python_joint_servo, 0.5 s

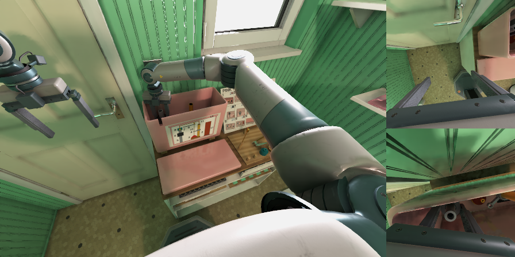R joints 93 15 -102 75 -85 80 -99, 693 -43 960, 0 0 -100, -35 -94 0, 56. L joints 105 49 -89 110 -77 98 -118, 553 264 1135, 0 0 -100, 0 -100 0, 128. Torso joints 746. Base. Head -20 48. Camera 131 -25 1470, 63 -23 -75, -34 -94 0
right.servo_j([1.623, 0.254, -1.777, 1.315, -1.476, 1.391, -1.736])
right.gripper.move(0.056)
left.servo_j([1.832, 0.857, -1.553, 1.924, -1.336, 1.711, -2.055])
left.gripper.move(0.128)
torso.move(0.746)
base.move(0.000, 0.000, 0.000)
head.move(-0.348, 0.838)

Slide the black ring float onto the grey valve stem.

right.servo_j([1.622, 0.260, -1.775, 1.321, -1.476, 1.385, -1.736])
right.gripper.move(0.068)
